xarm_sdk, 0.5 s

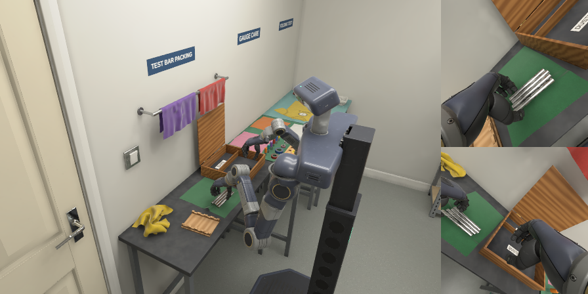R 401 -195 991, 9 1 -100, 99 12 9, 34, tips 15 23 124, 21 71 125, 4 73 125, -13 73 122, -27 75 110. L 443 24 858, 1 -1 -100, -98 21 -2, 46, tips 15 -17 124, 21 -78 125, 4 -79 125, -12 -78 122, -27 -80 109. Base. Camera -173 1129 1831, 44 -76 -48, -86 -50 1
right.set_servo_cartesian([400.5, -194.8, 990.7, 174.9, 0.1, 96.9])
right.set_gripper_position(298)
right.move_thumb(15.4, 23.5, 124.2)
right.move_index(20.8, 71.3, 125.4)
right.move_middle(4.0, 73.0, 125.1)
right.move_ring(-12.9, 73.0, 121.8)
right.move_little(-27.2, 75.1, 109.5)
left.set_servo_cartesian([443.3, 23.6, 857.9, -179.1, -0.2, -102.4])
left.set_gripper_position(408)
left.move_thumb(15.3, -17.2, 124.2)
left.move_index(21.3, -77.7, 125.4)
left.move_middle(4.4, -78.9, 125.1)
left.move_ring(-12.3, -77.9, 121.7)
left.move_little(-27.2, -79.7, 108.9)
base.move(0.0, 0.0, 0.0)

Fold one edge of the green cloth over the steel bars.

right.set_servo_cartesian([388.3, -139.2, 942.6, 176.2, 0.0, 105.6])
right.set_gripper_position(242)
right.move_thumb(14.9, 27.9, 124.3)
right.move_index(20.8, 67.7, 125.4)
right.move_middle(4.0, 70.0, 125.1)
right.move_ring(-12.9, 69.9, 121.8)
right.move_little(-27.1, 72.1, 109.5)
left.set_servo_cartesian([420.8, 54.1, 864.7, -178.5, -0.2, -107.4])
left.set_gripper_position(307)
left.move_thumb(15.4, -26.7, 123.4)
left.move_index(21.2, -71.4, 125.4)
left.move_middle(4.4, -75.1, 125.1)
left.move_ring(-12.2, -73.5, 121.7)
left.move_little(-27.2, -75.3, 108.9)
base.move(0.1, 0.0, 0.0)
